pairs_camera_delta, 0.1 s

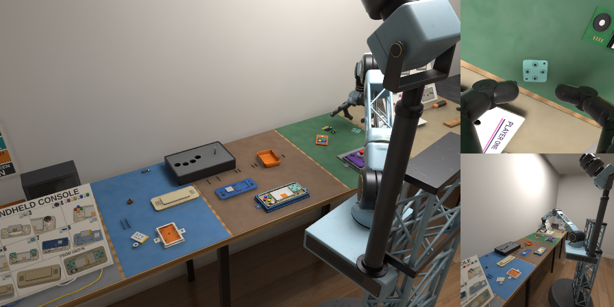R 667 -175 2158, 4 83 55, -81 -30 51, 43, tips 0 -34 158, 30 125 157, 0 32 161, -30 124 157. Base. Camera 1115, -3 -84 -55

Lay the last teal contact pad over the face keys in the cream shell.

position x=+4 y=+13 z=+15 rotation rx=-0.9 ry=-1.8 rz=-0.8 grip=-1 thumb thumb_x=+0 thumb_y=+0 thumb_z=+0 index index_x=+0 index_y=-1 index_z=+1 middle middle_x=+0 middle_y=+0 middle_z=+0 ring ring_x=+0 ring_y=+0 ring_z=+0 | base forward=+0 left=+0 turn_left=+0.0
